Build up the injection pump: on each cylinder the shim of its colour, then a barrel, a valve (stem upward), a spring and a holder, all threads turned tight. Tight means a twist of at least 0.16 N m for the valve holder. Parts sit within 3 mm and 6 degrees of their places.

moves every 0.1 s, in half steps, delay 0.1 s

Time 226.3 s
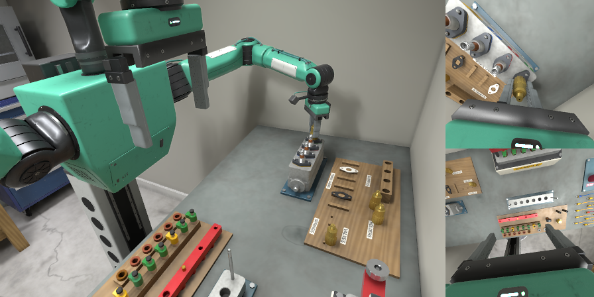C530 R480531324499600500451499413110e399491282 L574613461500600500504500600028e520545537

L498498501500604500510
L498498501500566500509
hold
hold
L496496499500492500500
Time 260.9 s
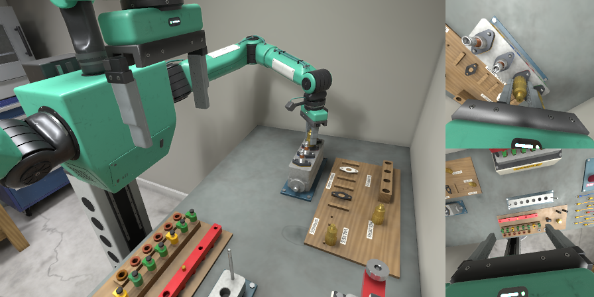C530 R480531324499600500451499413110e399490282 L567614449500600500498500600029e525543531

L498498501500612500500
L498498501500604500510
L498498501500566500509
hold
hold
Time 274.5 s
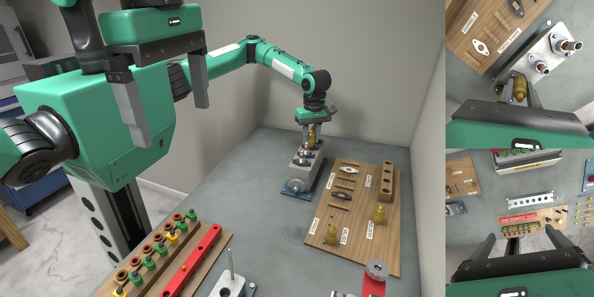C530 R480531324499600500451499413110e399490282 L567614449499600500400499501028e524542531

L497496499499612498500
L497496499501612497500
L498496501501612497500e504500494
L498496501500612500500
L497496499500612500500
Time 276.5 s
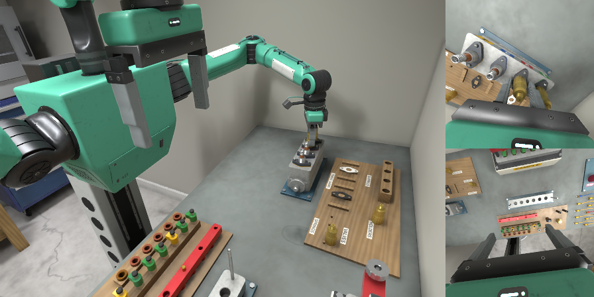C530 R480531324499600500451499413110e399491282 L567614449500600500507500600037e524543531

L497498499500390500500e503498497
L498498501500390500500
L498496501500390500500
L496498499500390500500e503498497
L497498499500390500500
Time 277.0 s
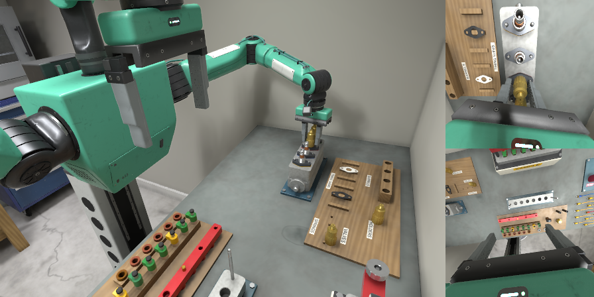C530 R480531324499600500451499413110e399491282 L567614449500600499419500558037e524543531

L497498499500390500500e502490495
L498498501500390500500
L497496499500390500500
L498498501500390500500
L498498501500390500500e503494497
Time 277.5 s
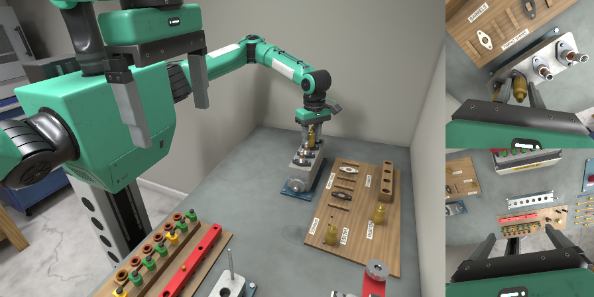C530 R480531324499600500451499413110e399491282 L567614449500600500408500462037e524542531

L497498499498390501500
L497498499498390501500
L496498501500390500500e501494497
L498496501500398500500
L497496499500434500500
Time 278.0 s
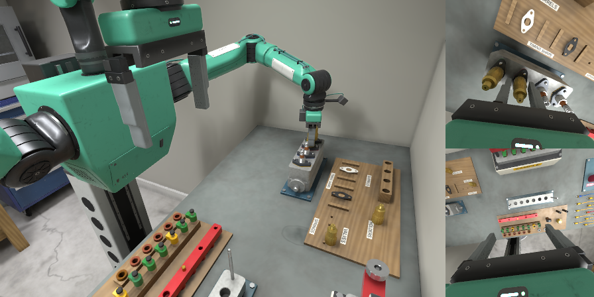C530 R480531324499600500451499413110e399491282 L567614449500600500483500401037e524542531

hold
hold
L497498499500500500482
hold
hold
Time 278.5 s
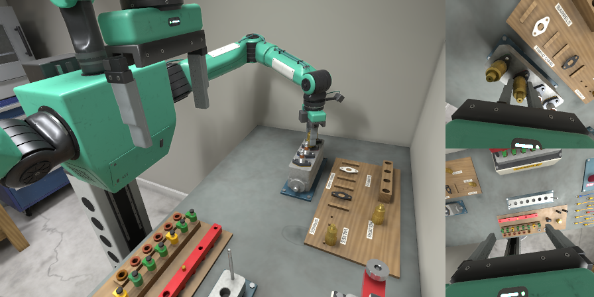C530 R480531324499600500451499413110e399491282 L567614449500600500503500400028e525541531

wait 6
L496500499
hold
hold
hold
L497500499500544500500
L497500499500590500500
L498500501500608500500e503502497
L498500501500608500500
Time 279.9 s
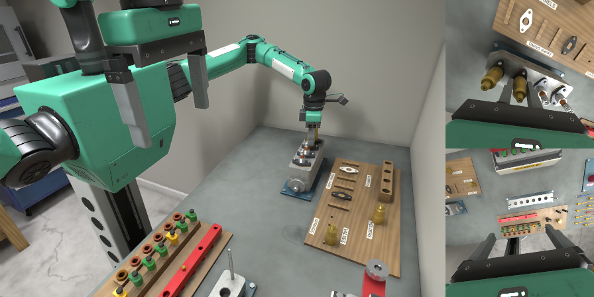C530 R480531324499600500451499413110e399491282 L567614449500600500462500408029e525542531

L498500501500608500500e503498497
L498500501499608498500
L498500501499608498500
L498500501502608499500e504500494
L498500501502608499500
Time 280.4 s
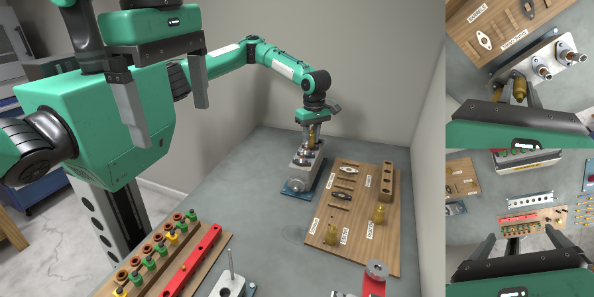C530 R480531324499600500451499413110e399490282 L567614449500600499402500482029e524543531

L498500501499608498500e501498497
L499500503499608498500
L501500502501606497500
L500500500501590497500
L500500500499570498500e501494497
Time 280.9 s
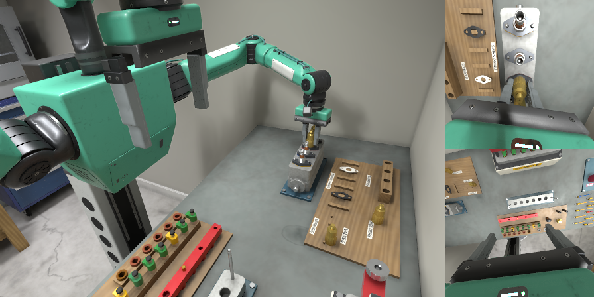C530 R480531324499600500451499413110e399491282 L567614449500600500430500571029e524543531

L500500500499552498500
L500500500499538498500
L500500500500520500500
hold
hold
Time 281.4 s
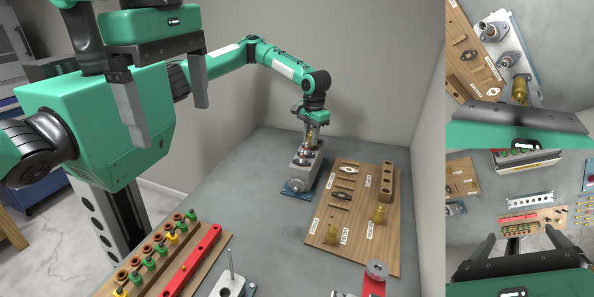C530 R480531324499600500451499413110e399491282 L567615449499600500459500591029e524542531

L500500500499536498500
L500500500499564498500
L500500500499548498500
L497498499499518498500
hold
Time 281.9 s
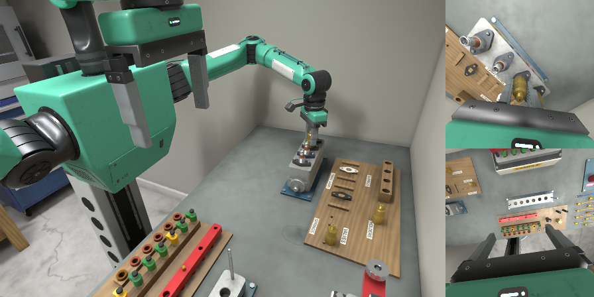C530 R480531324499600500451499413110e399491282 L567615449500600500489500599028e525543531

hold
L498498501500524500500
L498498501500544500500
L498498501500534500500
hold
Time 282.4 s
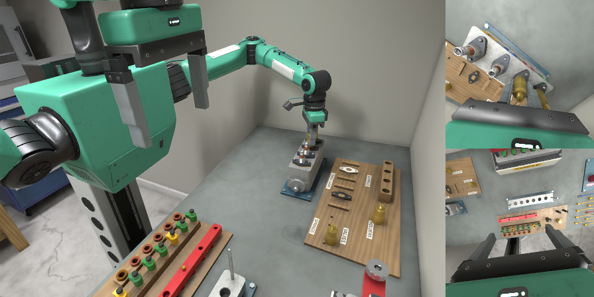C530 R480531324499600500451499413110e399491282 L567615449500600500508500600028e524543531

hold
L498498501499502498512
hold
L497498499500502500500
L497498499
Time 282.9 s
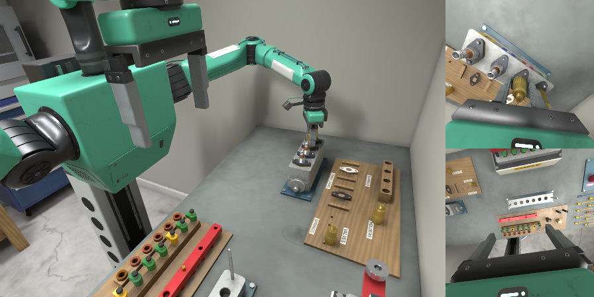C530 R480531324499600500451499413110e399491282 L567615449500600499510501599040e524544532

hold
hold
L498488501e501490497
L498474501
L497452499
L496436499
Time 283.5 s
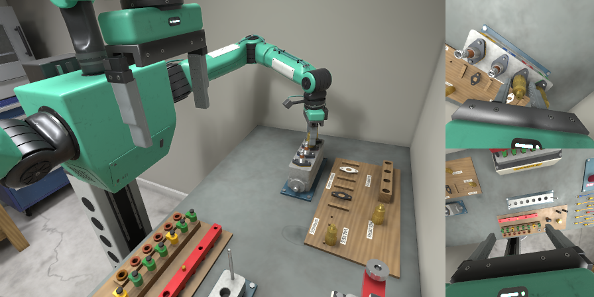C530 R480531324499600500451499413110e399491282 L567612449500600499511501599040e524542532

L497432497
L499442492500498500500
L509466473500488500500
L518488451500476500500e532472452
L527510428500464500500
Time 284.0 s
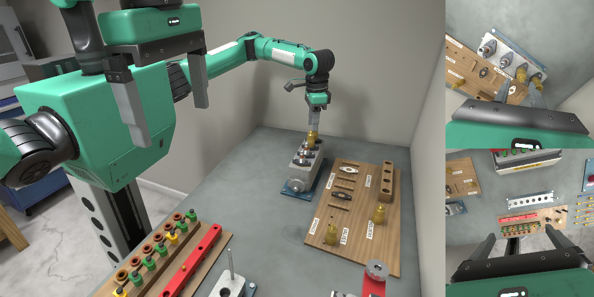C530 R480531324499600500451499413110e399491282 L568598447500600499507501600040e525539530

L533522414500456500500
L535532409500454500500
L534534407499454498500
L534534407499454498500e544496399
L535534409500454500500
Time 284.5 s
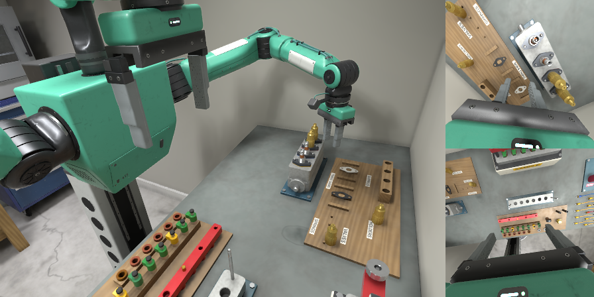C530 R480531324499600500451499413110e399491282 L577605425500600500469500595040e537535509

L537532408500452500500
L536534406499452498500
L536534406499454498500e524516389
L535534409499454498500e517520389
L536534412499454498500e511526390
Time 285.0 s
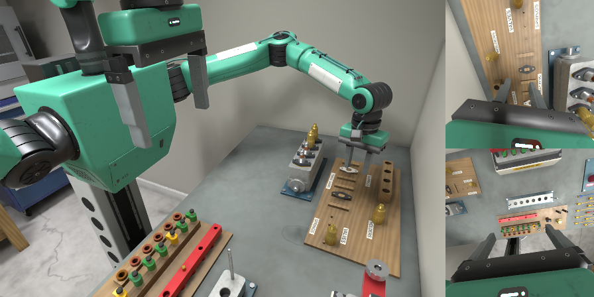C530 R480531324499600500451499413110e399490282 L587615400499600500432499573040e546537481

L532534418499458498500
L526528435499466498500
L518524455500476500500
L510520480500488500500
L502514495499496498500
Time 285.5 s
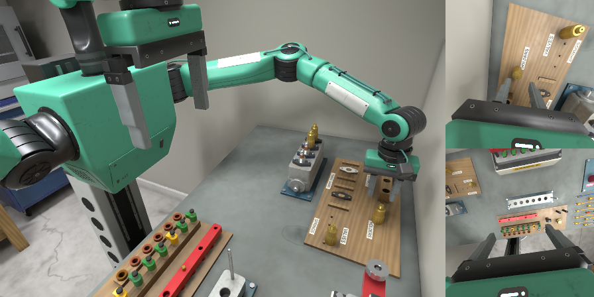C530 R480531324499600500451499413110e398491282 L595623380499600500411499546040e547544458

L499506503
hold
hold
hold
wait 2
L499498503
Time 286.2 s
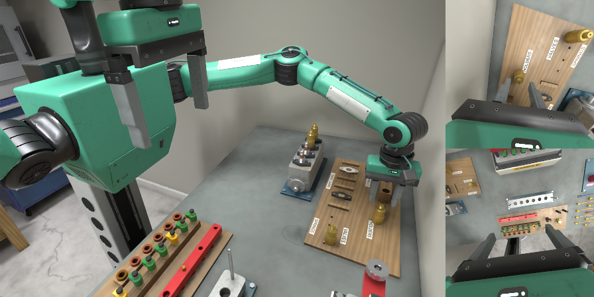C530 R480531324499600500451499413110e398491282 L595626379500600500410500544040e547546456

hold
L499498503
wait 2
L501506502
L501518502
L501536502
L499548503e500528483
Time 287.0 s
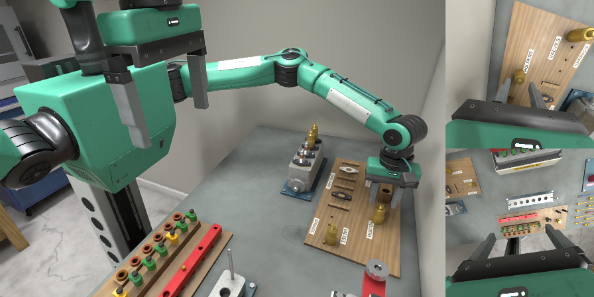C530 R480531324499600500451499413110e398491282 L596628379500600500410500544040e547547456

L499550503e500528481
L498544501
L496534501
L498518501
L499508503
